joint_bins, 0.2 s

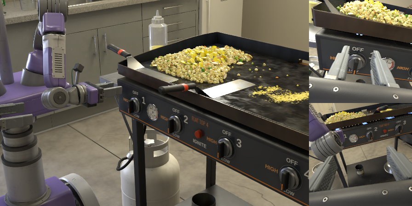R joints 29 44 4 95 62 79 36, 497 -150 964, 19 98 -7, 98 -19 2, 94. L joints -31 62 -14 103 112 -99 160, 420 208 928, 1 99 -10, 100 -1 0, 41. Torso joints 162. Camera 1628 -574 1454, -73 57 -38, 63 78 -3

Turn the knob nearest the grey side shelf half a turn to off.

128 128 128 128 128 128 128 255 128 128 128 128 128 128 128 112 112
